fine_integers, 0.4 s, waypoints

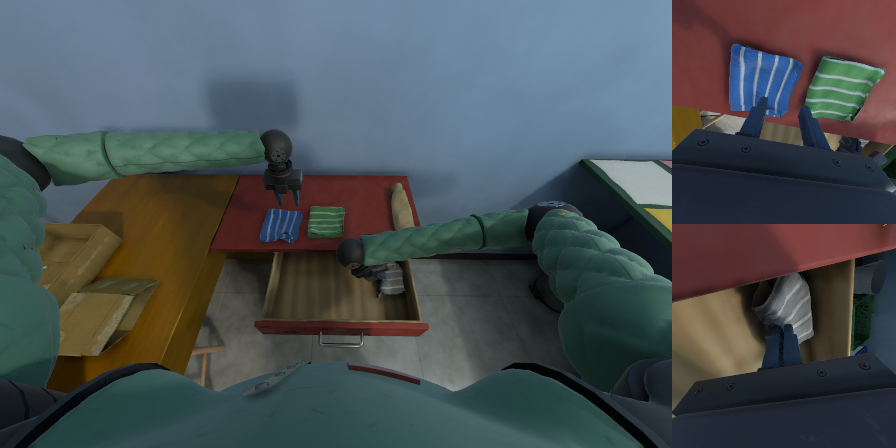R 481 -160 703, 7 -56 -83, -1 -83 56, 3. L 666 160 881, 0 0 -100, -2 -100 0, 44. Base. Head 0 52. Camera 138 1 1434, 61 0 -79, 0 -100 0
48058,-15978,70315,25483,172,867,322,66557,15985,88144,-31412,277,-21,4379,0,0,0,-11,9002

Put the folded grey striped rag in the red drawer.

49209,-13956,68259,24387,386,1314,0,66567,16026,88147,-31420,279,-20,4379,-2,-3,1,11,8990
